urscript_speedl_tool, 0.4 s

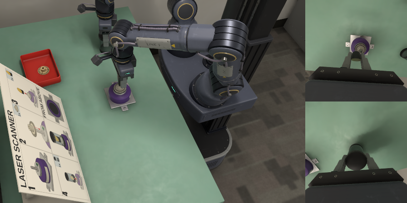R -108 945 962, 0 100 0, -8 0 100, 57. L -29 896 704, 0 100 0, -36 0 93, 27. Base. Camera 1014, 7 82 57, 100 -9 0

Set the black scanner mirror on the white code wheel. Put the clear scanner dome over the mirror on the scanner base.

speedl(in_tool([0.000, 0.000, 0.000, 0.00, 0.00, 0.00]), a=5) # right
rq_move(147) # right
speedl(in_tool([0.002, 0.037, 0.033, 0.00, 0.00, 0.00]), a=5) # left
rq_move(255) # left
set_base([0.000, 0.000, 0.000])
